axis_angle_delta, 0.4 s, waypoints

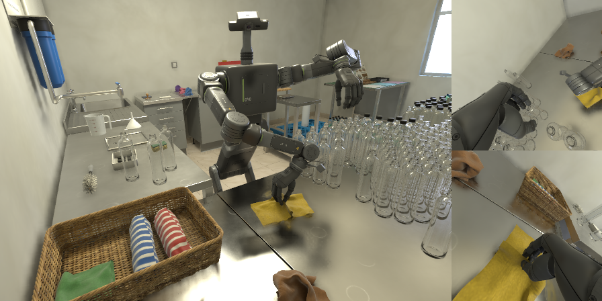R 460 -103 41, 0 -3 -100, -8 -100 3, 0, tips 17 45 122, 22 59 126, 3 55 125, -13 51 122, -27 53 110. L 442 182 393, 0 0 -100, -96 27 0, 31, tips 15 -24 125, 21 -70 126, 4 -70 126, -13 -71 121, -28 -73 109. Base. Camera 1111 -641 604, -84 38 -38, 43 90 -4

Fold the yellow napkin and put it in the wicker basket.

right position: 0.0 0.0 0.6; rotation: -0.42 0.42 -0.81 0.1; thumb: 0.2 2.2 -1.1; index: -0.2 -1.8 -0.7; middle: 0.1 -0.7 -0.3; ring: 0.0 0.1 0.0; little: 0.0 0.0 0.0
left position: 0.0 0.0 0.0; gripper: 3.2; thumb: 0.0 0.0 0.0; middle: 0.0 0.0 0.0; ring: 0.0 0.0 0.0; little: 0.0 0.0 0.0
base: 0.0 0.0 0.0
